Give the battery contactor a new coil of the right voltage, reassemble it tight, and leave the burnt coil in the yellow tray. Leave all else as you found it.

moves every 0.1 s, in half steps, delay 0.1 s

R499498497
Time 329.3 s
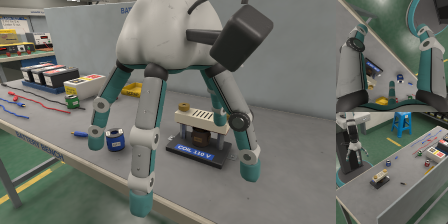C525 R499532298500600500418500557158t500410647i585472647m553573647r447573647l415472647e438398258

B502502500
B506508500
B513515500
B520523500
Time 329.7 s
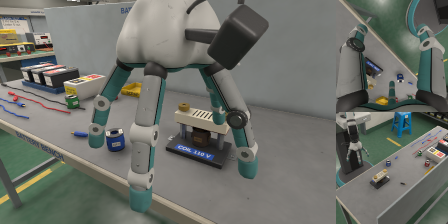C525 R498532300500600500418500557158t500410647i585472647m553573647r447573647l415472647e438398259

R497500505 B525530500
B530536500
B534541501
B538545501
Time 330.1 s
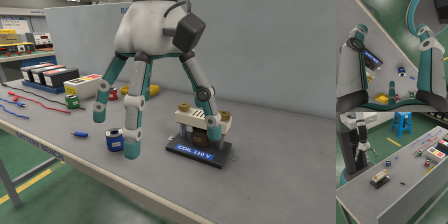C525 R493532318500600500418500557158t500410647i585472647m553573647r447573647l415472647e433398275

B541548500
B543550500
B543551500
B543550500
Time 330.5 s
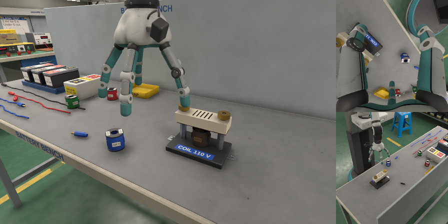C525 R486532346500600500418500557158t500410647i585472647m553573647r447573647l415472647e426398302

B541549501
B539547501
B537543500
B533538500
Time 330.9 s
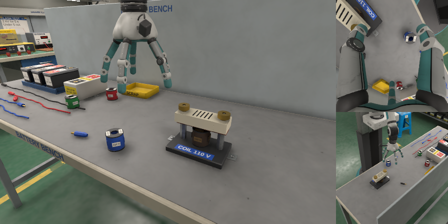C525 R478532373500600500418500557158t500410647i585472647m553573647r447573647l415472647e418398330

B528533500
B523527500
B517520500
B510513500
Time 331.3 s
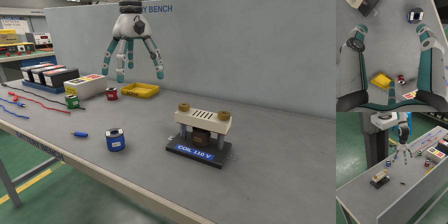C525 R473532391500600500418500557158t500410647i585472647m553573647r447573647l415472647e413397349

B504506500
hold
hold
hold
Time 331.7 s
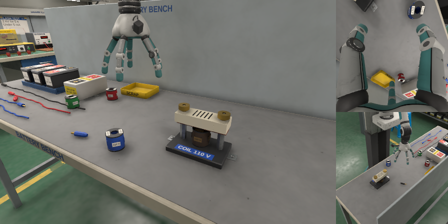C525 R472532393500600500418500557158t500410647i585472647m553573647r447573647l415472647e412397353

hold
hold
hold
hold
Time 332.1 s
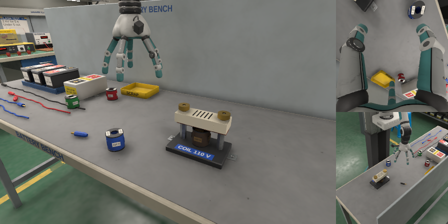C525 R473532393500600500418500557158t500410647i585472647m553573647r447573647l415472647e412398353

R506498492500522500500t500501500i499501500m499499500r501499500l501500500
R516496486500546500500t500505500i495502500m497496500r503496500l505502500
R523496481500574500500t500508500i492502500m495494500r505494500l508503500
R528494476500596500500t500510500i491503500m494492500r506492500l509503500
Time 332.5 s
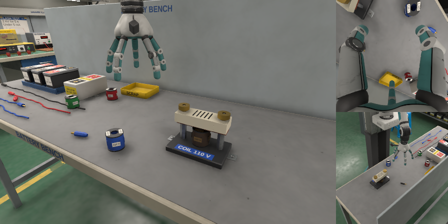C525 R475531392500600500434500575156t500414647i582474647m551570647r449570647l418473647e413398353

R533494472500604500500t500510500i491503500m494492500r506492500l509503500
R536494469500606500500t500508500i490503500m494491500r506491500l510503500
R540494467498608499500t500506500i490503500m494491500r506491500l510503500
R544494462498608499500t500505500i490503500m494491500r506491500l510503500
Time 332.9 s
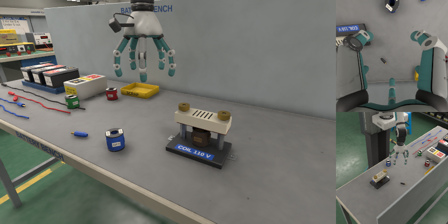C525 R483531386499600500508500600131t500426647i570477647m543559647r457559647l430477647e416399350

R546494463501608498500t500506500i490503500m494491500r506491500l510503500
R546496463501608498500t500507500i490503500m494491500r506491500l510503500
R546496463500608500500t500508500i490504500m493491500r507491500l510504500
R546496463500608500500t500508500i489504500m493491500r507491500l511504500
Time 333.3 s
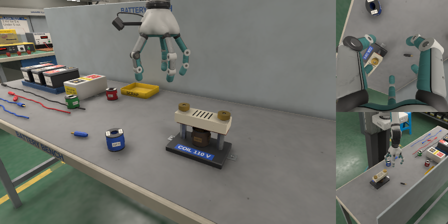C525 R493530378500600500579500561109t500433647i558481647m536549647r464549647l442481647e421401347

R546496463498606499500t500508500i489504500m493491500r507491500l511504500
R546496463498606499500t500508500i489503500m494492500r506492500l511503500
R543498464500608500500t500508500i495501500m497496500r503496500l505501500
R543498464501608498500t500509500i496501500m498497500r502497500l504501500
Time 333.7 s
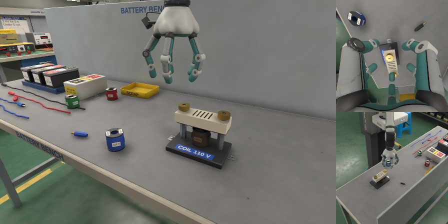C525 R504529370499600500599501484085t500444647i546485647m528539647r472539647l454485647e426404345

R544498462498608499500t500510500
R546500463498608499500t500509498i485505496m491488496r509488496l514505496
R545502465501608498500t500501500i499500500m499499500r501499500l501501500
R543502464501608498500t500501500i501500500m501500500r500501500l499500500
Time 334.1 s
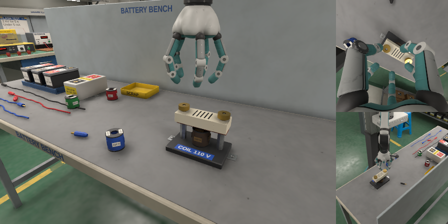C525 R514530362499600500554500416067t500455646i537488646m523532646r477532646l462488645e432409342

R543504464500608500500i506498501m504505501r496505501l494498501
R542508466498608499500
R539512468498606499500
R533512472501606498500
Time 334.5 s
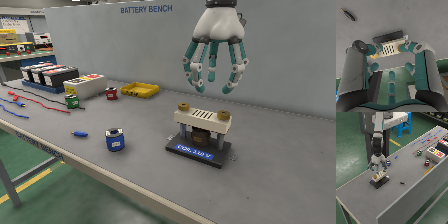C525 R525531354499600500475500403074t500455647i542486646m526536646r474536646l457486646e438415339

R524514479501608498500
R517516484498602499500
R510516489498578499500
R505514494500552500500
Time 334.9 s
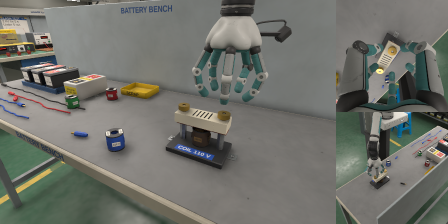C525 R530535350499600500414500448074t500455647i543486646m527536646r473536646l457486646e443420337

R501508498501526498500
R498504499499508497500
hold
R496498500500500500500
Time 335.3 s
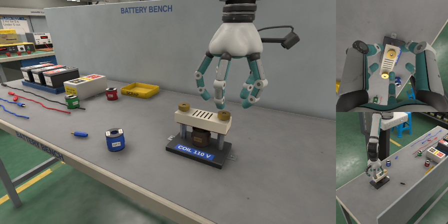C525 R531537349500600500407500464074t500455647i542486646m527536646r473536646l457486646e444422337

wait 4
R496496500
R496494500
hold
hold
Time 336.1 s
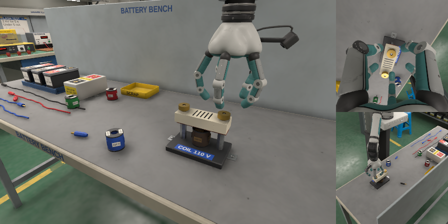C525 R531537349500600500407500464074t500455647i543486646m527536646r473536646l457486646e444421337

hold
R496514500t500504500i497501500m498498500r502498500l503501500
R495530502500498500500t500507500i494502500m496495500r504495500l506502500
R496538503t500510500i491503500m494492500r506492500l509503500
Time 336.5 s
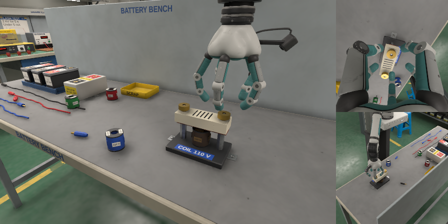C525 R530539349500600500407500464071t500457647i541486646m526535646r474536646l458487646e444422337

R499536502t500510500i489504500m493491500r507491500l511503500
R497530501t500511500i489504500m493491500r507491500l511503500
R496520500t500511500i489504500m493491500r507490500l511504500
R496508498t500511500i489504500m493490500r507490500l511504500
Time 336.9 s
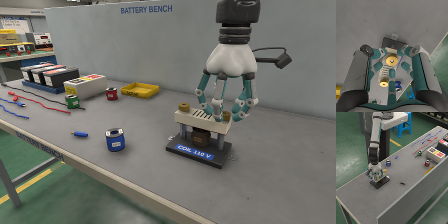C525 R530547350500600500407500464046t500470647i529491647m518525647r482525647l470490647e447426337

Rt500508500i489503500m493490500r507490500l511504500
Rt500505498i494502497m496495497r504495497l506502497
Rt500509495i489503493m493491493r507491493l511503493
Rt500513493i485505490m491487490r509488491l515505490
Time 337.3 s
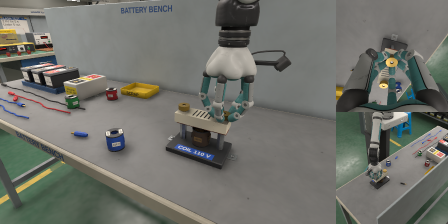C525 R530548350500600500407500464026t500478647i520494646m512517646r488516646l480494646e447427337

Rt500512494i486504492m492488492r507489493l514505492
Rm493489493l513504493
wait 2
R497494501500484500500t500512494i485504492m493488493r507489493l513505493
R497494501500462500500t500513493m492487492l514505492
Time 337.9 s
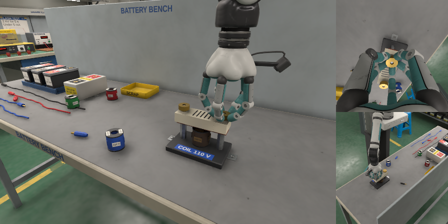C525 R530548350500600500407500462023t500479646i519494645m511516645r489515644l481494644e447427337

R497494501500434500500
R496494498500412500500i484504491r508488492
R496494498500402500500m492485491l515506492
R496494500500400500500
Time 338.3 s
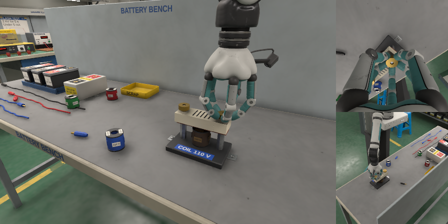C525 R530548350500600500441500419023t500480645i519494645m511516645r489515644l481494644e447427337

R497494501500398500500
R497494501500398500500
R496494500500398500500
R496494500500398500500
